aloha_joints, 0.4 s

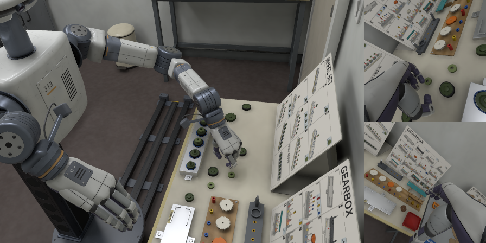R joints 3 112 17 120 98 -65 37, 460 -362 336, 0 0 -100, 100 0 0, 96, tips 15 -12 123, 21 106 124, 4 106 125, -13 107 122, -28 104 102. L joints 61 28 -68 86 56 -59 14, 621 47 35, -1 0 -100, -76 65 1, 16, tips 17 -25 107, 17 -69 108, 6 -44 74, -10 -40 66, -22 -40 59. Torso joints 656. Base. Camera 747 -654 872, -26 70 -67, 96 26 -9
[1.064, 0.490, -1.194, 1.506, 0.984, -1.026, 0.243, 0.17, 0.017, -0.025, 0.107, 0.017, -0.069, 0.108, 0.006, -0.044, 0.074, -0.010, -0.040, 0.066, -0.022, -0.040, 0.059, 0.060, 1.957, 0.289, 2.086, 1.704, -1.133, 0.652, 1.00, 0.015, -0.012, 0.123, 0.021, 0.106, 0.124, 0.004, 0.106, 0.125, -0.013, 0.107, 0.122, -0.028, 0.104, 0.102, 0.656, 0.000, 0.000, 0.000]

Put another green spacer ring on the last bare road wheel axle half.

[1.084, 0.381, -1.206, 1.367, 0.907, -1.015, 0.318, 0.17, 0.017, -0.024, 0.107, 0.017, -0.069, 0.108, 0.006, -0.044, 0.074, -0.010, -0.040, 0.066, -0.021, -0.039, 0.060, 0.061, 1.958, 0.291, 2.084, 1.707, -1.135, 0.651, 1.00, 0.015, -0.012, 0.123, 0.021, 0.106, 0.124, 0.004, 0.106, 0.125, -0.013, 0.107, 0.122, -0.028, 0.104, 0.102, 0.655, 0.000, 0.000, 0.000]
